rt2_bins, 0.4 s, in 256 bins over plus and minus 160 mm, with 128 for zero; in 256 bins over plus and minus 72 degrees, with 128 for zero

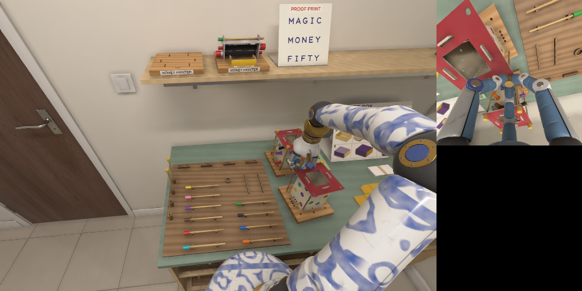R 498 -178 1005, 8 -3 -100, 71 70 4, 10, tips 0 -13 146, 10 6 147, -12 7 146. Base. Head -2 43. Camera 23 149 1563, 73 -2 -68, -3 -100 0

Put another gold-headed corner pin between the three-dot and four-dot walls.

0 128 128 126 128 130 128 255 128 128 128 128 128 128 128 128 128 128 128 128 128 128
